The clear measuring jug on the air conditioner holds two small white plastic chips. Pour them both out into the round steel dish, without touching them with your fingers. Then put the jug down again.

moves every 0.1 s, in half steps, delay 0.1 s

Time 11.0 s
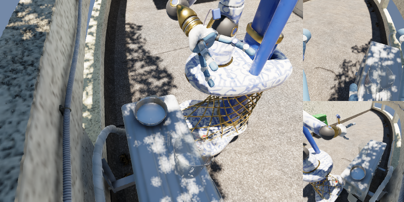C551 R548594355548530417414538464142t500418647i571541647m429541647e574535450

hold
R500502498500502498500
R498508496502506496500
R495516493505512492500
R491522489507518487500
R491526487509522485500
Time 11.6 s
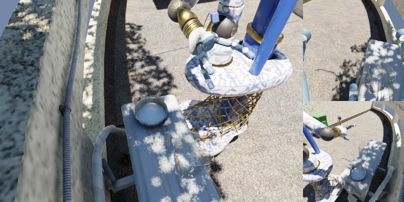C551 R547596353544530415414543471142t500418647i571541647m429541647e574535450

R489530485510526483500
R490532483510528481500
R490534483512528481500
R489532485512528481500
R489530485510530481500
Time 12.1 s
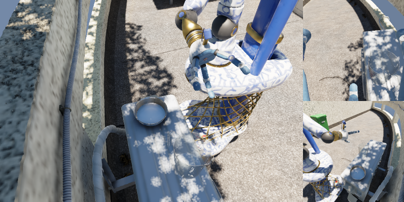C551 R544606348525533409421561500142t500418647i571541647m429541647e574535448

R491530485510530481500
R491530485512528481500
R491528485512528481500
R491526485512528483500
R493526487512528483500
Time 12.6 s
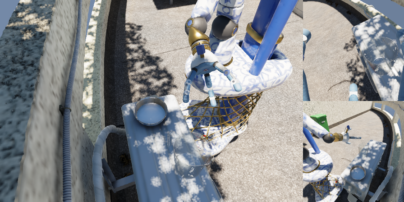C551 R541614344509538408436573524142t500418647i571541647m429541647e574535447

R493526487510528481500
R491524487510528481500
R493522485512528481500
R493522485512528481500
R493522487512528483500
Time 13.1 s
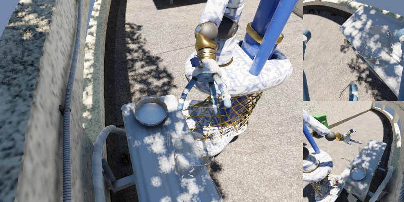C551 R538621340493547412459579546142t500418647i571541647m429541647e573535445

R495522487512528481500
R495520487510528481500
R493518487510528483500
R493518489512528481500
R495516489510526483500
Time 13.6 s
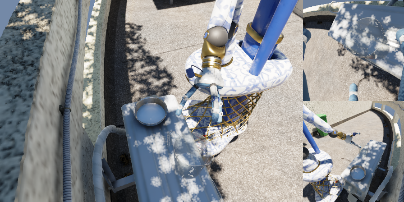C551 R536628336479560423492578562142t500418647i571541647m429541647e571536441

R497514492507520487500
R497512494507518489500e514502479
R497510494507520489500e524502476
R497510490509524485500
R493510489509526485500
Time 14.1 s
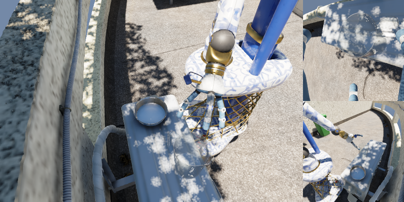C551 R535632335475567430512573567142t500418647i571541647m429541647e573537436

R493510493509522487500
R497508494507516491500
R496504496503510494500
R498502498502506496500
hold
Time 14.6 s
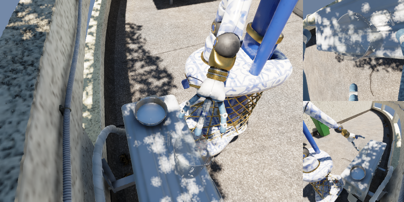C551 R534634333472574439531567567142t500418647i571541647m429541647e576538431

hold
R502500500
hold
R500500500
R498504496
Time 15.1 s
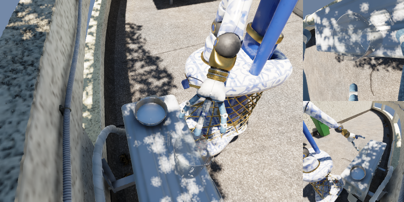C551 R534634333472575440531567568142t500418647i571541647m429541647e576538430

R495516489
R490530483500498500500
R484542472
R483552464
R484556460498498500500e488530433
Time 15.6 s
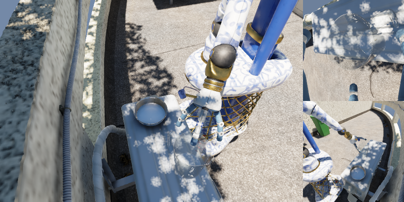C551 R531642328472575440531567568142t500418647i571541647m429541647e574540423

R483552462e492532437
R485544468e497530445
R488534475500500500500e502526456
R492526479e505522464
R492520483e505518472
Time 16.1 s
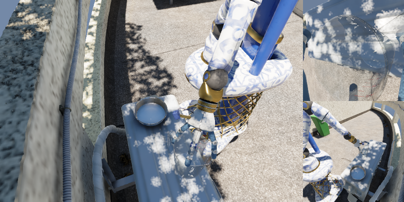C551 R528654319473575439530567568142t500418647i571541647m429541647e572548407

R493516489
R497510492
hold
hold
hold
hold
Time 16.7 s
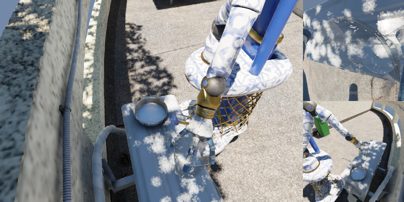C551 R527657316473574439530567568142t500418647i571541647m429541647e572552402

Rt500502500i498499500m502499500
Rt500508500i493496500m507496500
Rt500512500i490494500m510494500
Rt500511500i491495500m509495500
Rt500507500i491495500m509495500
Rt500494500i502501500m509495500
Rt500501502i493496502m506497502
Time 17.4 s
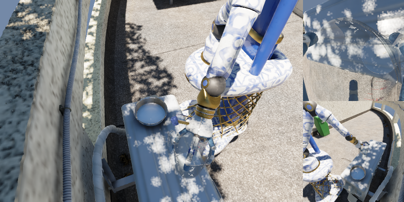C551 R526657316473574439530567568124t500429646i561535646m441534647e572552402

Rt500510503i484491503m512493503
Rt500518503i475486502m520489502
Rt500516502m521489501
hold
hold
R500490500
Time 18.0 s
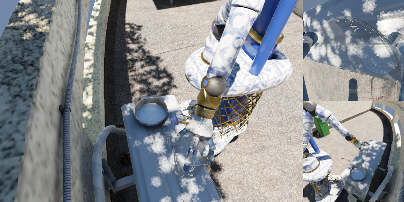C551 R526657316473575439530567568122t500428648i561535647m443532648e572552402

R500478500
R500462500
R500454500
R500458500t500511502i476490502m523491501
R498468500i475491501m525492500
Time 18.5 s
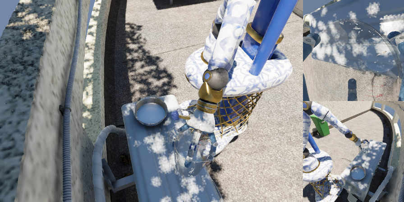C551 R527649316473574439530567568119t500433648i561532647m441530648e569548407

Rt500508501i474492501m526493500
R500494500i474493501m526494500
Rm524495501
Ri473494502m524496501
R500500502t500506501
R493496509504500502500m525496500
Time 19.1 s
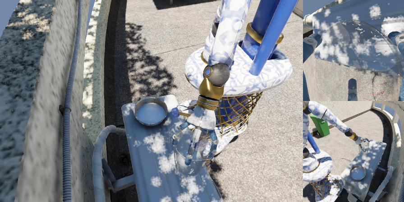C551 R526646316473574439530567568118t500435649i561533647m442531648e567546411

R486492521509498507500i473494501m526496500
R475488536515498513500
R465488549520498518500t499504500i472494501
R456488560524498520500m526496500
R450488568528498521500i472494501
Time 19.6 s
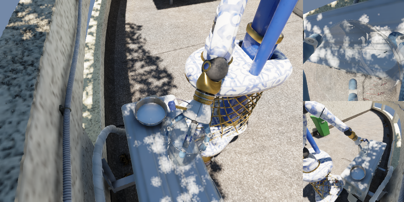C551 R521644324466578447523562575118t500435649i561534647m442532648e565544415

R449488570528496523500t499503500
R447486571528496525500i472495501m526497500
R447488571530496525500
R447492571530496523500t499502500i471495501m527497500
R449496572528496525500t499502500
